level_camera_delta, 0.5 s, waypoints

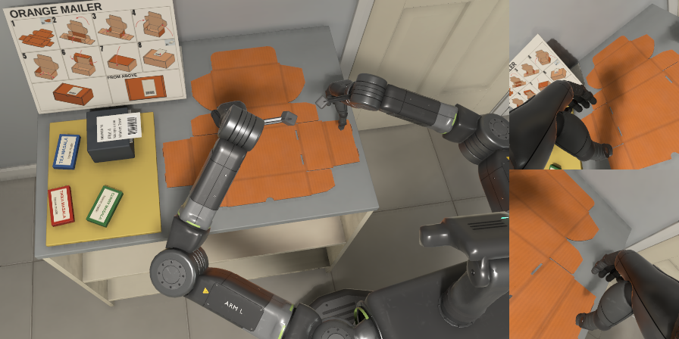R 247 1151 696, 4 99 -14, -24 14 96, 71, tips 15 4 124, 21 89 126, 4 91 125, -12 90 122, -27 93 108. L -12 1025 557, 1 100 -5, 22 -6 -97, 71, tips 15 -4 124, 21 -89 125, 4 -91 125, -12 -90 122, -27 -92 108. Base. Camera 2048, 2 91 42, 100 -2 0

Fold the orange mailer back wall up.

R499523508500500500497t500502500i500499500m500497500r500499500l500498501 L419589546495510499497t500498500i500501500m500502500r500501500l500502501 B500500500
